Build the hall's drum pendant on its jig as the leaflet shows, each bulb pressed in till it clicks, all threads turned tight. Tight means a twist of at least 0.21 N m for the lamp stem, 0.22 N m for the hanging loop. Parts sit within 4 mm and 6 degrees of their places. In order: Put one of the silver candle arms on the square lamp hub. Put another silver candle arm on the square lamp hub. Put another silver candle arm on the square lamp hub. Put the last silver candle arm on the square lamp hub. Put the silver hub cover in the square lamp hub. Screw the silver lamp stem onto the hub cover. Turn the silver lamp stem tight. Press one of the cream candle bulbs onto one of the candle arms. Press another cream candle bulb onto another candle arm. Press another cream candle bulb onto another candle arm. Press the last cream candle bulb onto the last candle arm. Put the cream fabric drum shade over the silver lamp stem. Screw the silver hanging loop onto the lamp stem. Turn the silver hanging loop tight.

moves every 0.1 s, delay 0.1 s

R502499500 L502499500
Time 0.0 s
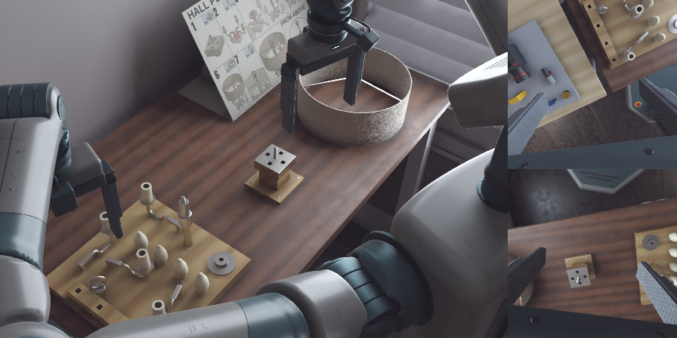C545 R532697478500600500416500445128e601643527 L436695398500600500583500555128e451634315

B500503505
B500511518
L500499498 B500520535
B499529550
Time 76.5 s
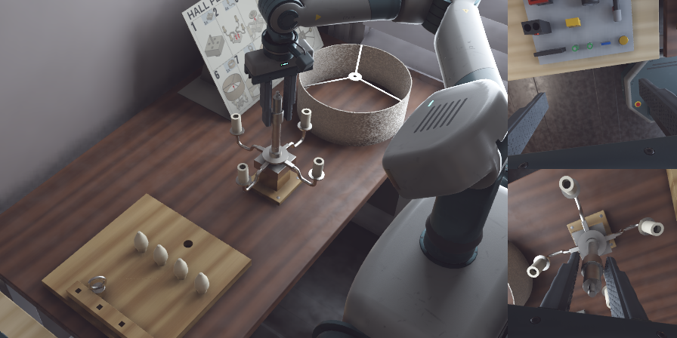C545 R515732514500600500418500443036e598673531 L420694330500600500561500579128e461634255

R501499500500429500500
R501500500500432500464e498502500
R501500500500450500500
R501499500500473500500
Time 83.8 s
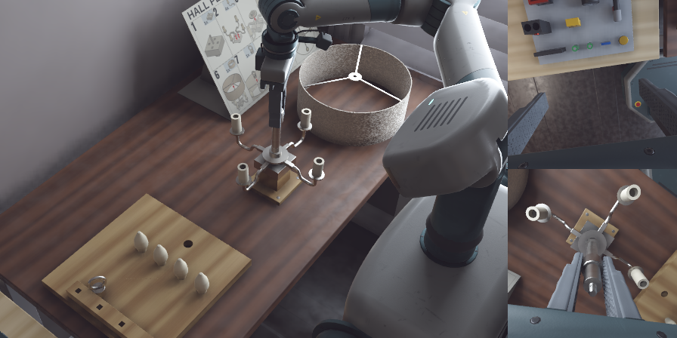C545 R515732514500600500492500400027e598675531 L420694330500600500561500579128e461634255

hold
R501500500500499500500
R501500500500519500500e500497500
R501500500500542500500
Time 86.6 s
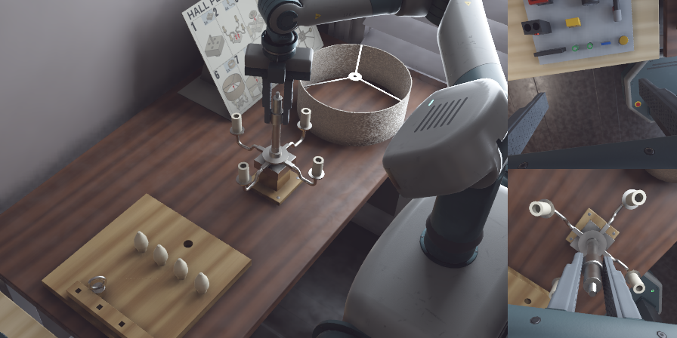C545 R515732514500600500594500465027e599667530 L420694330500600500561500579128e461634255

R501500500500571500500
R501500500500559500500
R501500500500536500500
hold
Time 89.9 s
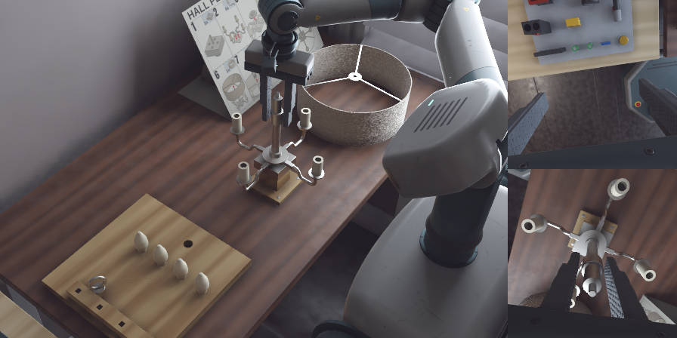C545 R515732514500600500402500522027e598672531 L420694330500600500561500579128e461634255

R501500499500475500500
hold
R501500500500502500500
R501500500500523500500e500497500
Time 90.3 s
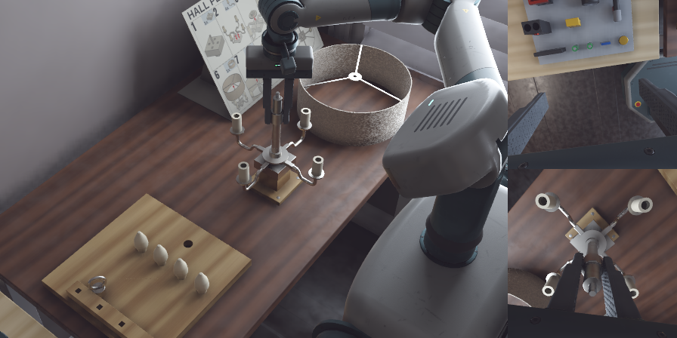C545 R515732514500600500400500501027e598673531 L420694330500600500561500579128e461634255

R501500500500546500500
R501500500500563500500
R501500499500570500500e500497500
R501500499500571500500
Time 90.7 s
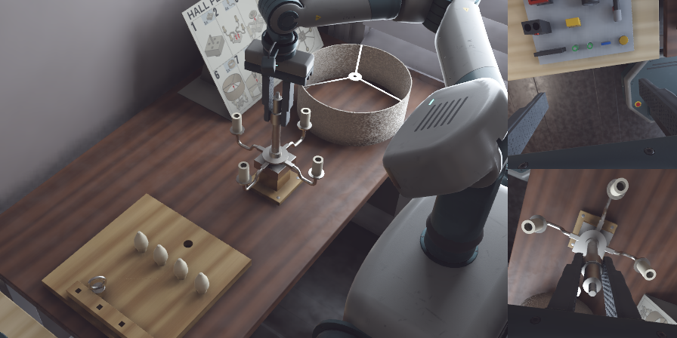C545 R515732514500600500420500560027e598671531 L420694330500600500561500579128e461634255

R501500499500571500500
R501500500500571500500e498494499
R501500500500571500500
R501500500500571500500
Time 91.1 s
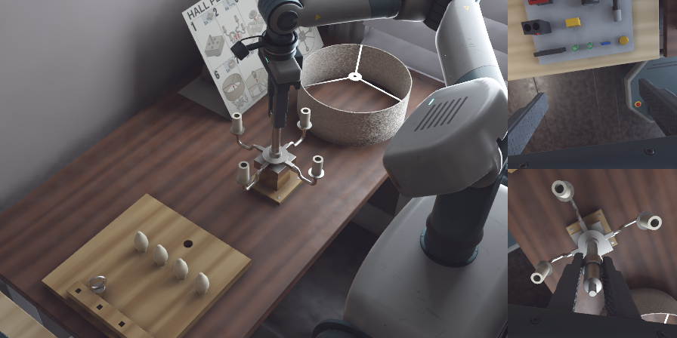C545 R515732514500600500493500600027e598670531 L420695330500600500561500579128e461634255

R501500500500571500500
R501500500500572500500e500497500
R501500500500572500500
R501500500500571500500
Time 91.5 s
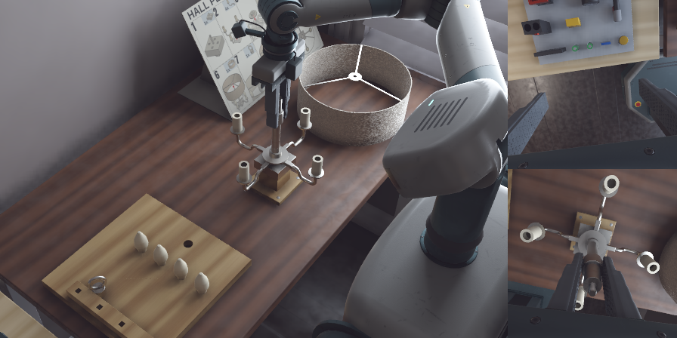C545 R515732514500600500571500571027e598669531 L420694330500600500561500579128e461634255

R501500500500571500500e498494499
R501500500500571500500
R501500500500571500500
R501500500500571500500
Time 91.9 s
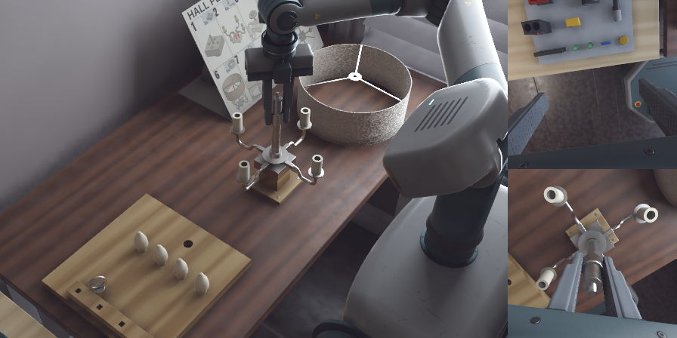C545 R515732514500600500600500494027e599667530 L420694330500600500561500579128e461634255

R501500500500572500500e498495499
R501500500500567500500
R501500500500546500500
R501500500500524500500
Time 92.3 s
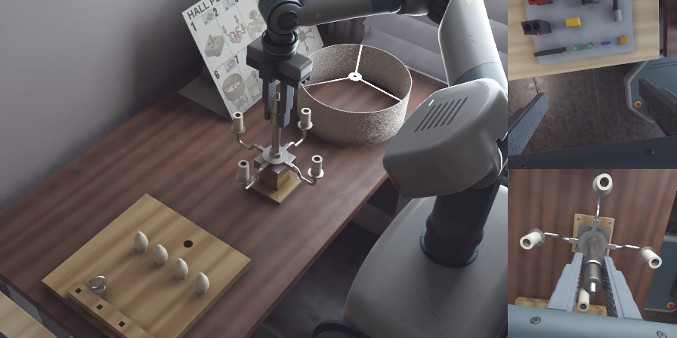C545 R515732514500600500568500427027e599666530 L420694330500600500561500579128e461634255

hold
hold
hold
R502499500500501500517
hold
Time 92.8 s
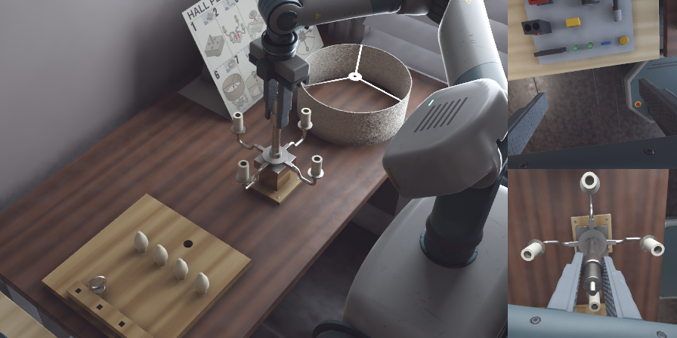C545 R515732514500600500563500423027e599666530 L420694330500600500561500579128e461634255

hold
R501499500
hold
R501493500
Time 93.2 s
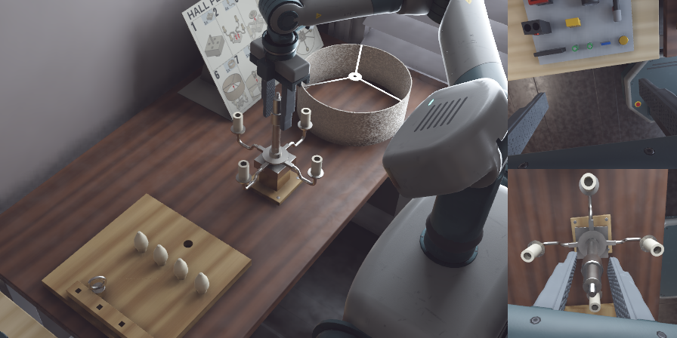C545 R515732514500600500563500422044e599666530 L420694330500600500561500579128e461634255

R501482499
R501465499
R500449499
R498442494500496500500
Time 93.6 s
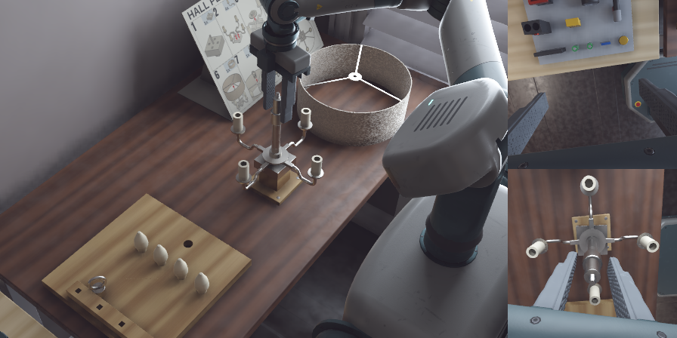C545 R515723514500600500563500422044e599662530 L420694330500600500561500579128e461634255

R494442484500491500500e486472494
R487461470500482500500e476476494
R480487456500474500500
R476511447500469499500
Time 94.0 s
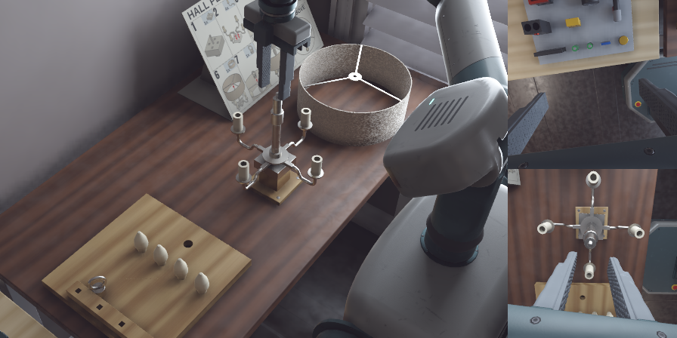C545 R511708506499600500576500435044e592654528 L420694330500600500561500579128e461634255

R474523444500467499500
R474528444500466500500
R475529443500466501500
R475529443499466501500e448508490
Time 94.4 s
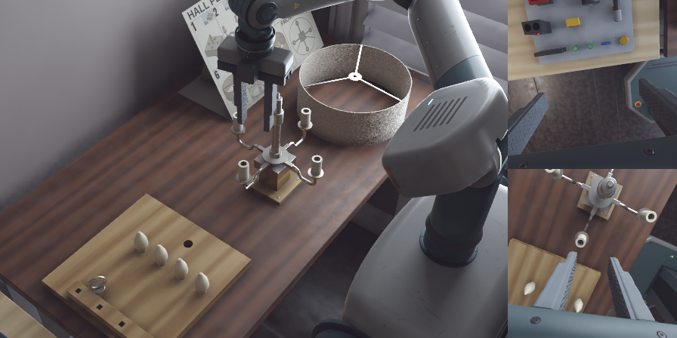C545 R501717486500600501595500470044e575656526 L420695330500600500561500579128e461634255

R475529443499466500500
R475528444499466500500
R475529444499467501500
R475528444499467501500
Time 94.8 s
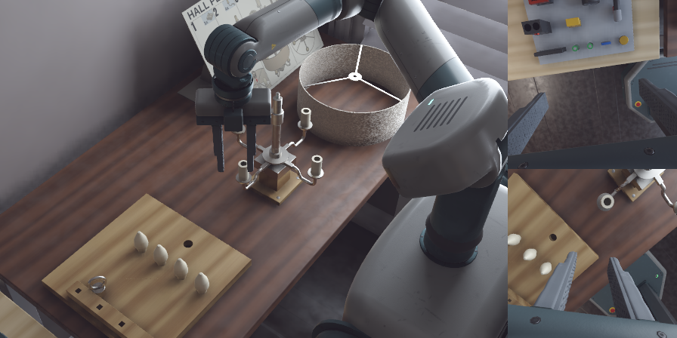C545 R492727467501600500599499510044e556659522 L420695329500600500561500579128e461634255

R475528444499467501500
R475530445500467501500
R476532447500468501500e447519470
R479538454500472501500
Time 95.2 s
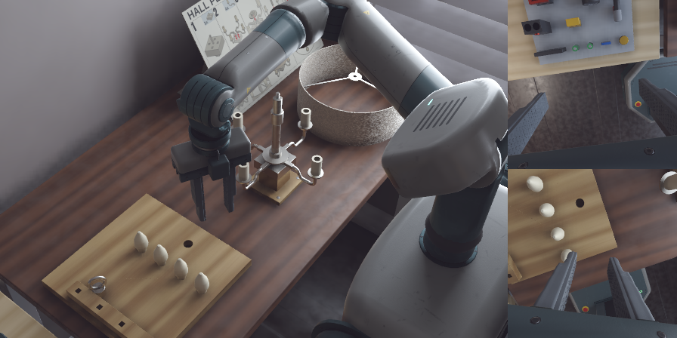C545 R482738448500600501588499548044e536665513 L420695329500600500561500579128e461634255

R484544464499479500500
R491545477499486500500
R496539489499493501500
R500527496
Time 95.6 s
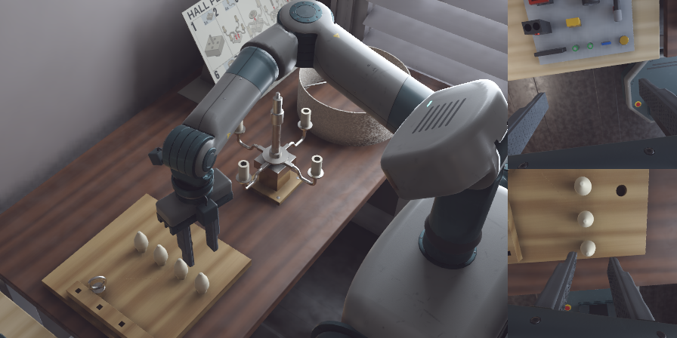C545 R477753438501600500576499565044e526675507 L420695329500600500561500579128e461634255

hold
hold
R501500500
hold
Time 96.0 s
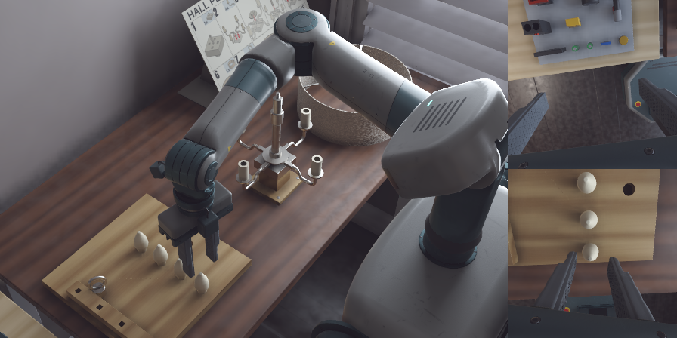C545 R477756438500600500576500565044e526677507 L420694329500600500561500579128e461634255

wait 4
R502499501
hold
hold
hold
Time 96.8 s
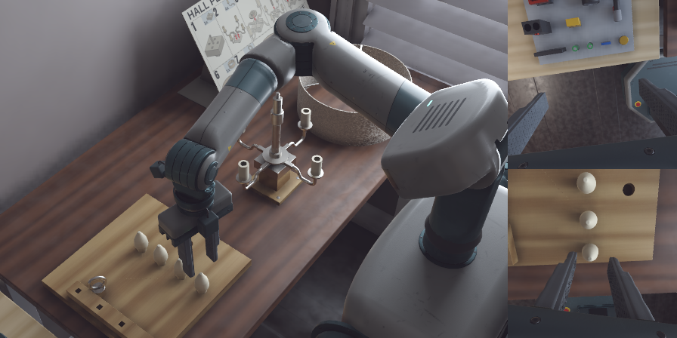C545 R477756438500600500576500565044e526677507 L420695330500600500561500579128e461634255

R501501500
R501510498
R500521496
R500532496
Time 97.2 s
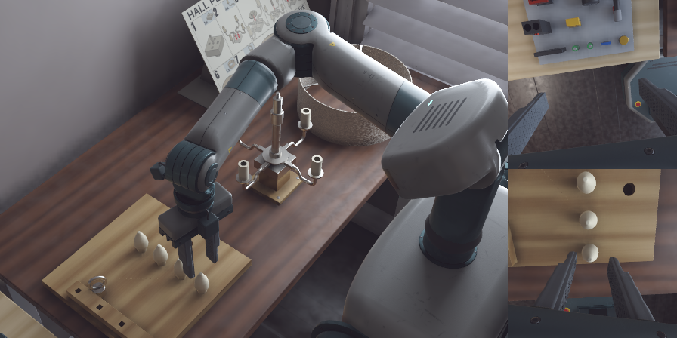C545 R477760437500600500576500565044e526680507 L420694329500600500561500579128e461634255

R500538497
R501535499e497521497
R501527500
R501515500
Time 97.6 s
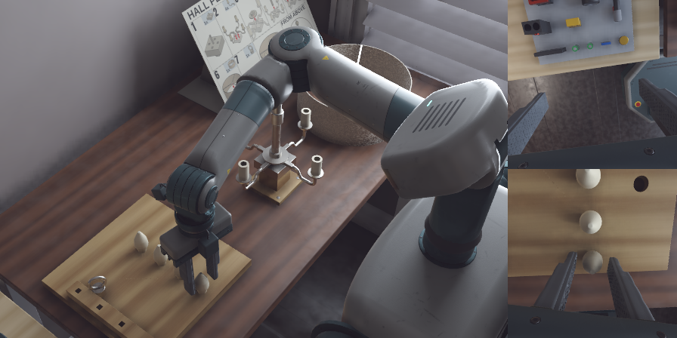C545 R477772437500600500576500565044e524687505 L420694330500600500561500579128e461634255

hold
hold
R502499500500500500460
R502499501500500500460
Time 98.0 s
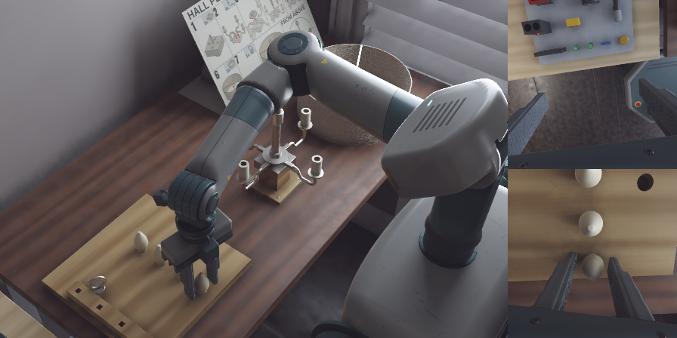C545 R477773437500600500576500565033e524688505 L420695329500600500561500579128e461634255

R501499501500500500467
hold
R501499500
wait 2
R501489500
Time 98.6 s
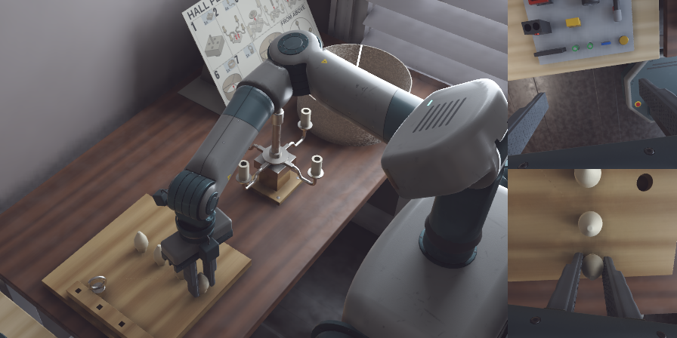C545 R477773437500600500576500565028e524688505 L420695329500600500561500579128e461634255

R502478501
R506462506
R512452513
R522452524
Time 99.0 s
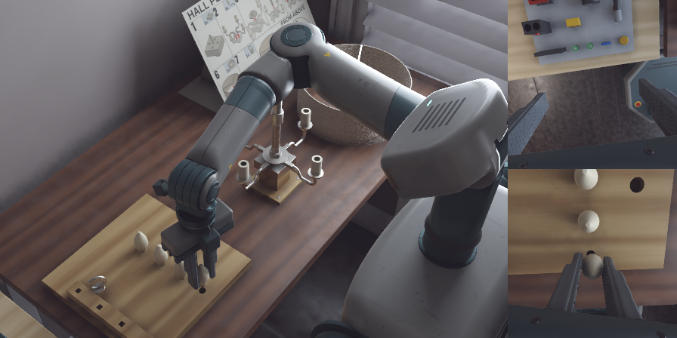C545 R478763438500600500576500565028e527681508 L420695329500600500561500579128e461634255

R531459535
R538469542e549478532
R541474546
R542477547
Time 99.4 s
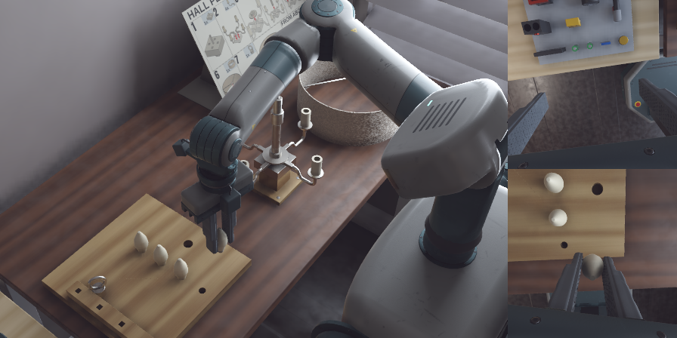C545 R490751452499600500576501565028e543673518 L420694330500600500561500579128e461634255

R542478547
R541478547
R542478547e566489521
R542478547
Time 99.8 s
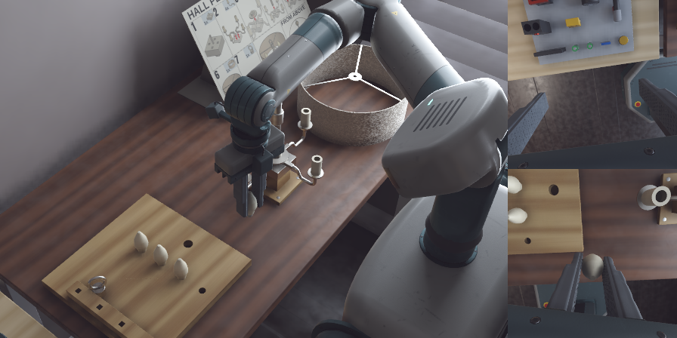C545 R504743468499600500576501565028e566669527 L420695330500600500561500579128e461634255

R542478547
R541478547
R542478548
R540478549
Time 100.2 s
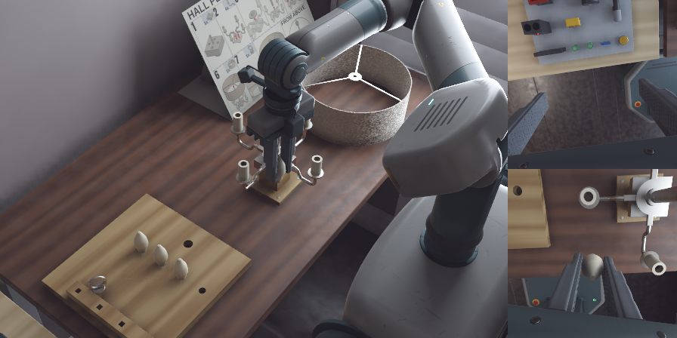C545 R518736484500600500576501565028e590668531 L420694330500600500561500579128e461634255

R538478550e562499499
R533478552
R528478554
R521478557
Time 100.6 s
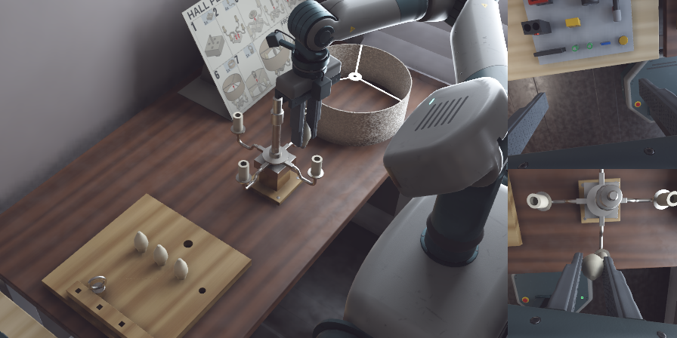C545 R530728502500600499576501565028e611668530 L420694330500600500561500579128e461634255

R514479560
R506481562
R500486561
R497502554
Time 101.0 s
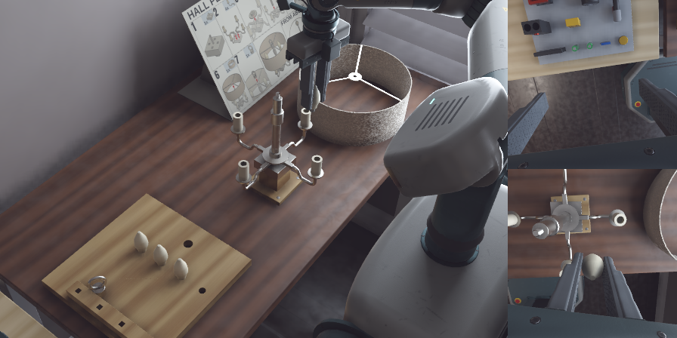C545 R534722523500600499576501565028e617669528 L420694330500600500561500579128e461634255

R497519544e498505501
R498529528
R499528514
R500519504
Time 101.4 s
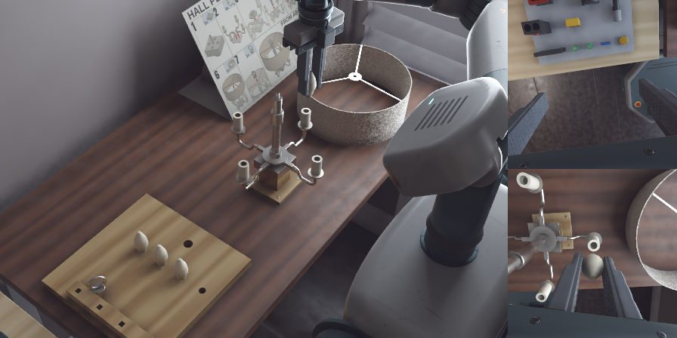C545 R533729535500600499576500565028e617671529 L420694330500600500561500579128e461634255

hold
R500502499
hold
hold
hold
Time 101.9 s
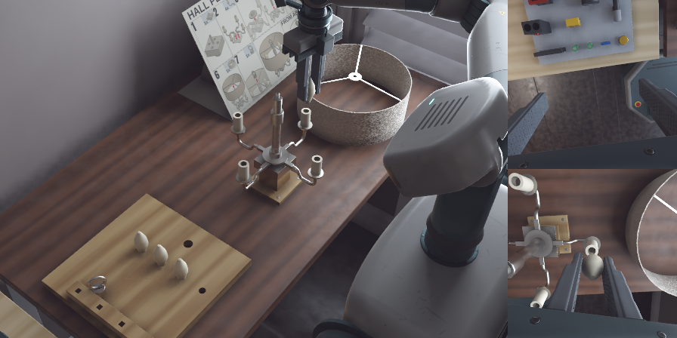C545 R533732535500600500576500565028e618672529 L420694330500600500561500579128e461634255

hold
R500499499
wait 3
R500508499
R500516500
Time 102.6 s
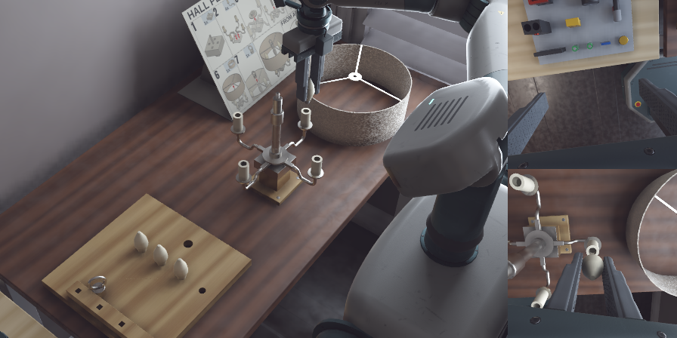C545 R533732535500600500576500565028e617672529 L420694330500600500561500579128e461634255

R500519500
R501517500
R501515500
R501514500
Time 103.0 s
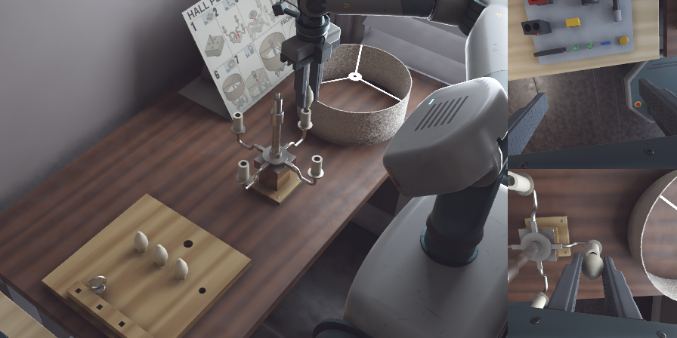C545 R533738535500600500576500565028e617675529 L420694330500600500561500579128e461634255

R501514500
R501513500
R501512499
R501510499
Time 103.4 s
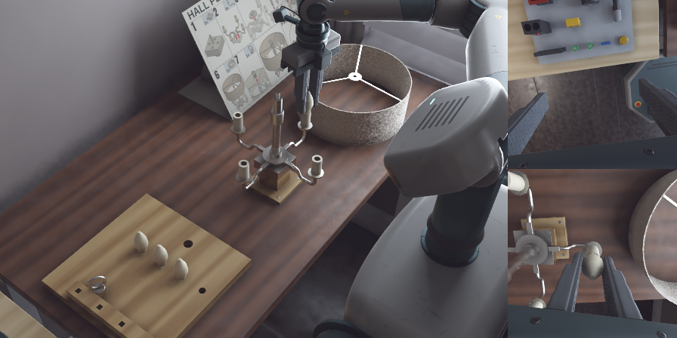C545 R533741535500600500576500565028e618676529 L420694329500600500561500579128e461634255

R500506498
R500501498
R500497498
R500493498
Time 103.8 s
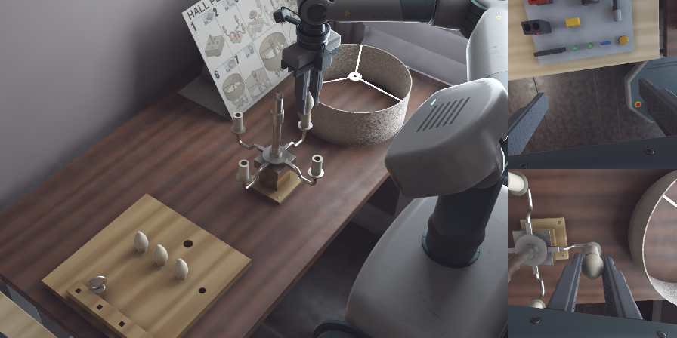C545 R533741535500600500576500565028e617676529 L420695330500600500561500579128e461634255

R501493498
hold
hold
hold
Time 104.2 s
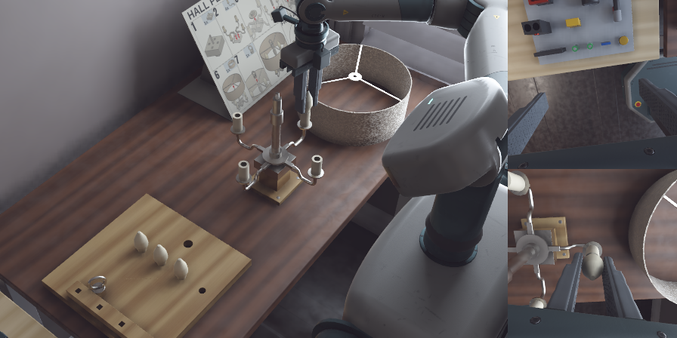C545 R532740535501600500576499565028e617676529 L420694330500600500561500579128e461634255

hold
R501497500
R501499500499500501514
R501500500
hold
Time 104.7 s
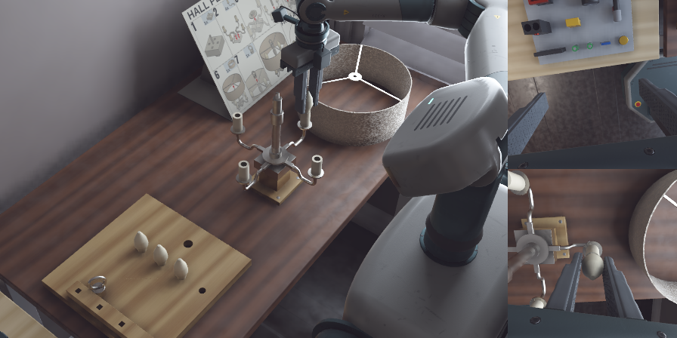C545 R533740535500600500576500565042e618676529 L420694330500600500561500579128e461634255

hold
R500498499
R500489499
R500477499
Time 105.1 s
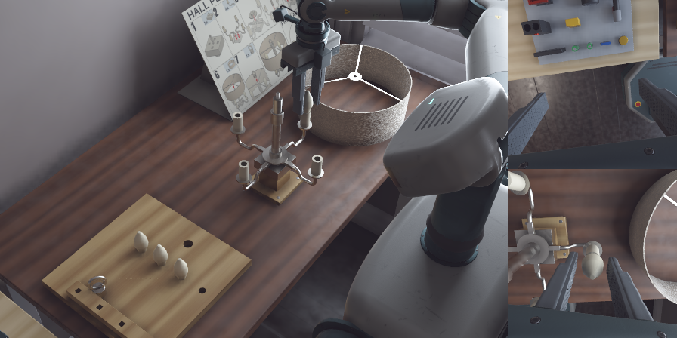C545 R533740535500600499576500565042e617676529 L420694330500600500561500579128e461634255

R497461499e492484500
R490451497e484480501
R474456494e470477502
R457470489e452482504
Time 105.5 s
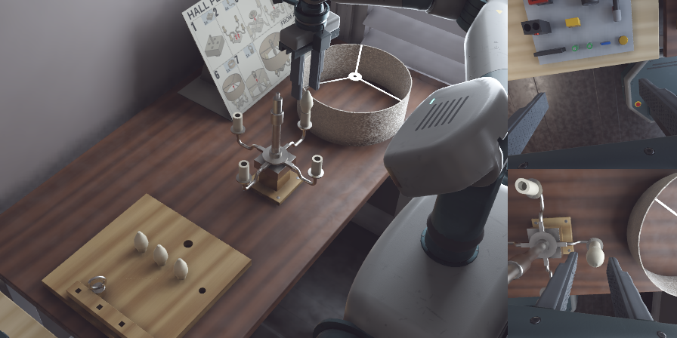C545 R529726534500600500576501565042e613670529 L420694330500600500561500579128e461634255

R445488485e442488504
R440500481e439492502
R441509475e440495499
R445511469
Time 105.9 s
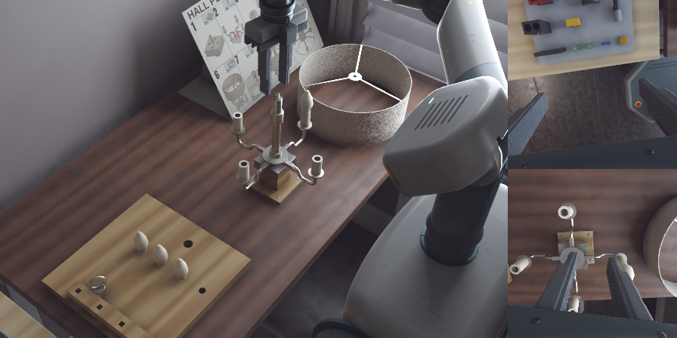C545 R509724529501600499576500565042e593666530 L420695330500600500561500579128e461634255

R451512460
R457512454
R464512447
R470512443
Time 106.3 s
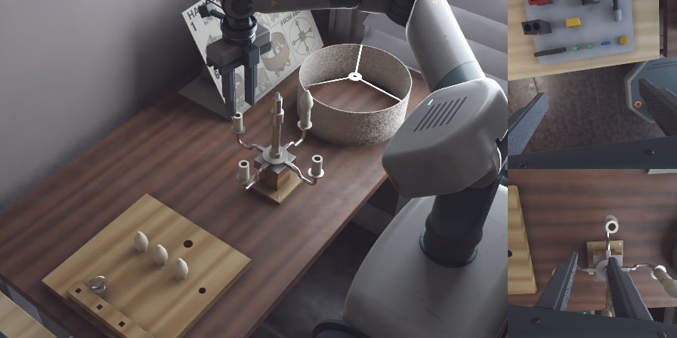C545 R493728514501600500576500565042e576666529 L420694330500600500561500579128e461634255

R475513440
R478512439e461499489
R479512438
R480512438
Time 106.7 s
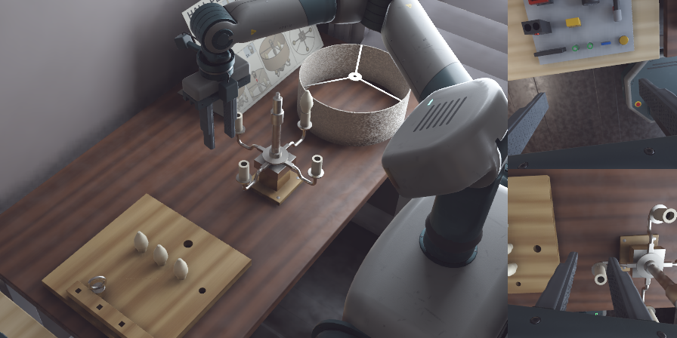C545 R483733493500600500576500565042e562666525 L420694330500600500561500579128e461634255

R480513438
R480513439
R480512438
R480512439
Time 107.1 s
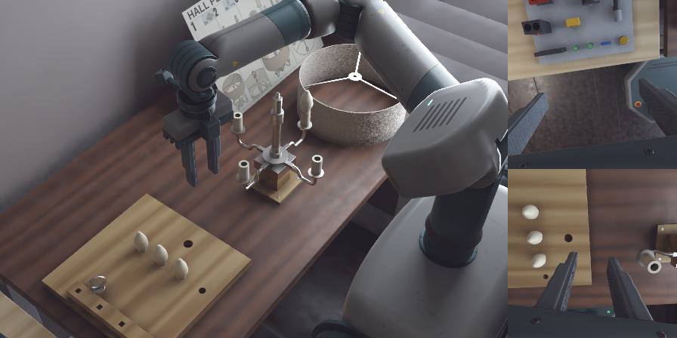C545 R476738472500600500576500565042e546667519 L420695330500600500561500579128e461634255

R480514440e452504471
R481519443
R484528452
R489537463
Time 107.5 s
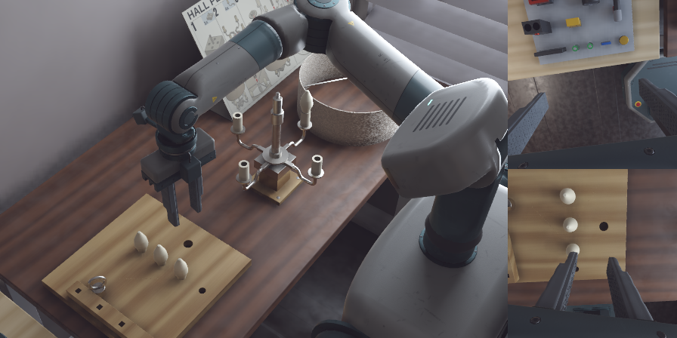C545 R468744452501600500576500565042e531669509 L420695329500600500561500579128e461634255

R494538478
R498532489
R500519497500500501500
R501509499
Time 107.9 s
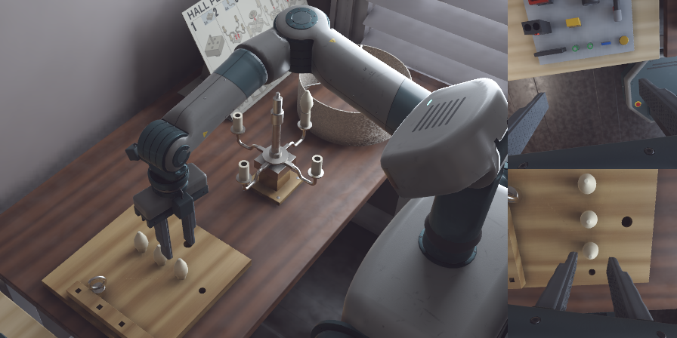C545 R466756446500600500576500565042e526676506 L420694330500600500561500579128e461634255

hold
hold
hold
hold
hold
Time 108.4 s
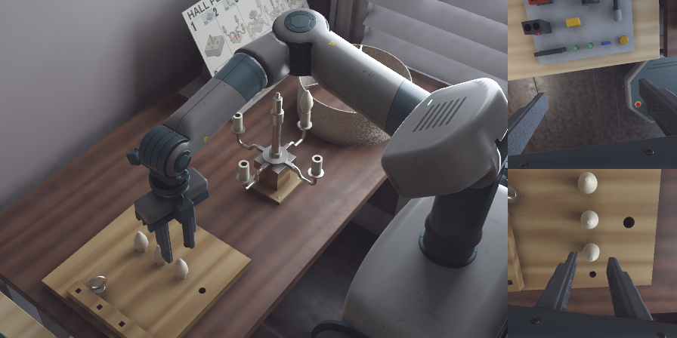C545 R466756446500600500576500565042e525677506 L420695330500600500561500579128e461634255

hold
R502498501
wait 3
R501510498
R501522497
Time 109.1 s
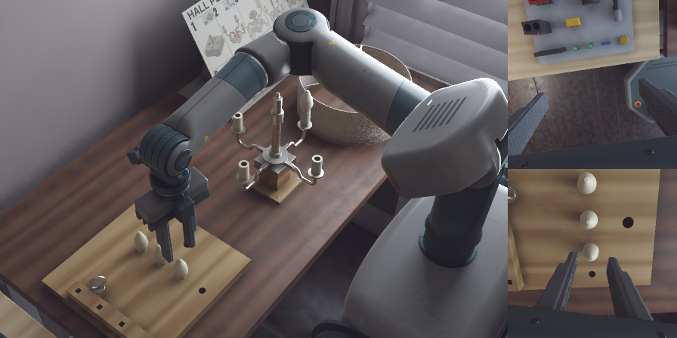C545 R466756446500600500576500565042e526677506 L420694330500600500561500579128e461634255

R501535497
R501539499
R501535500
R501526500
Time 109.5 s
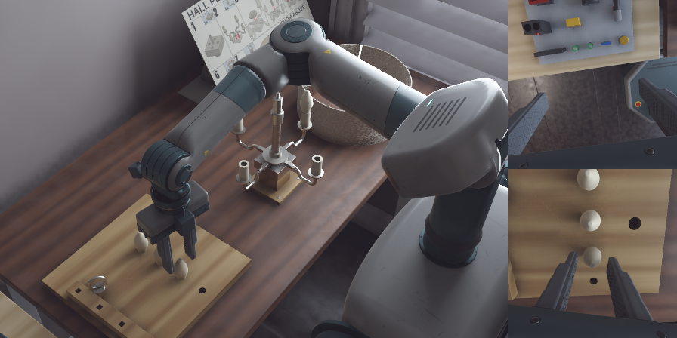C545 R466768445500600500576500565042e524685506 L420695330500600500561500579128e461634255

R501515500
hold
hold
R502500500500500500460
